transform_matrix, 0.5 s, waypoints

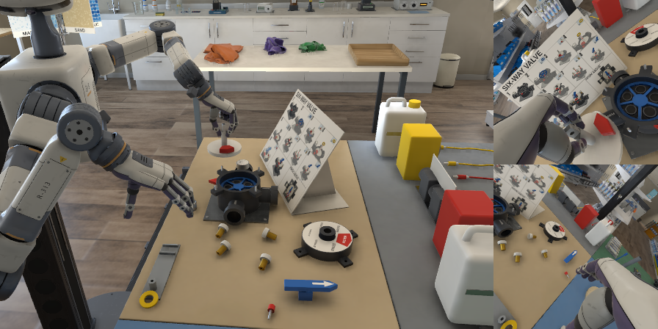R 301 -454 1101, 0 0 -100, 100 0 0, 96, tips 15 -12 123, 21 106 124, 4 106 125, -13 107 122, -28 104 102. L 506 88 1015, -1 0 -100, -99 16 1, 12, tips 15 -32 124, 24 -58 126, 6 -58 125, -10 -43 56, -22 -42 51. Base. Camera 358 -1137 1552, 16 87 -47, 98 -19 -2
right matrix: -0.001 1.000 0.000 0.301 1.000 0.001 0.000 -0.454 0.000 0.000 -1.000 1.101; gripper: 0.096; thumb: 0.015 -0.012 0.123; index: 0.021 0.106 0.124; middle: 0.004 0.106 0.125; ring: -0.013 0.107 0.122; little: -0.028 0.104 0.102
left matrix: -0.160 -0.987 -0.006 0.506 -0.987 0.160 0.004 0.088 -0.003 0.006 -1.000 1.015; gripper: 0.012; thumb: 0.015 -0.032 0.124; index: 0.024 -0.058 0.126; middle: 0.006 -0.058 0.125; ring: -0.010 -0.043 0.056; little: -0.022 -0.042 0.051
base: 0.000 0.000 0.000

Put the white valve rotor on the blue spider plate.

left matrix: -0.805 -0.593 -0.007 0.514 -0.593 0.805 -0.003 0.029 0.007 0.001 -1.000 1.015; gripper: 0.000; thumb: 0.017 -0.050 0.117; index: 0.022 -0.047 0.122; middle: 0.005 -0.050 0.121
